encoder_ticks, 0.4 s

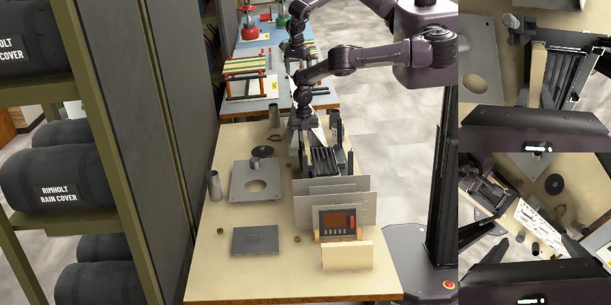R joints 130 49 -132 101 -76 23 87, 491 -300 390, 0 0 -100, 74 -67 0, 110. L joints 85 -14 -123 56 -69 11 73, 489 -49 156, -1 14 -99, -100 0 1, 20. Torso joints 841. Base. Camera 578 1607 1061, 13 -87 -48, -99 -7 -14
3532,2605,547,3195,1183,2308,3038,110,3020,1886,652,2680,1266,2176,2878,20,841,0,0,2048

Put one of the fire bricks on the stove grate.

3531,2604,547,3194,1183,2308,3038,110,3007,1885,645,2672,1279,2168,2871,0,841,0,0,2048
